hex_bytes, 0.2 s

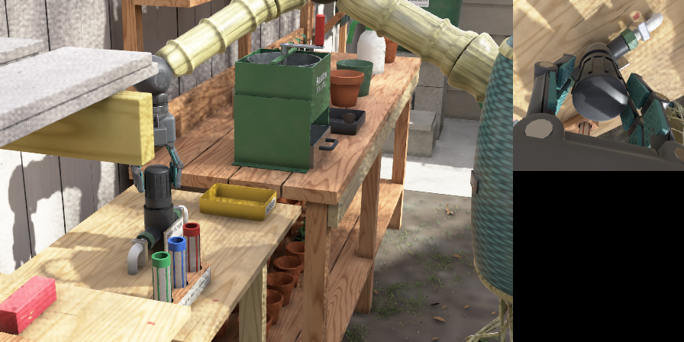R -213 570 1532, 1 100 0, 94 -1 35, 68. Camera 731, 0 34 94, 100 -1 0

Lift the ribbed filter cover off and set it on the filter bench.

7F48018087FA819D12653
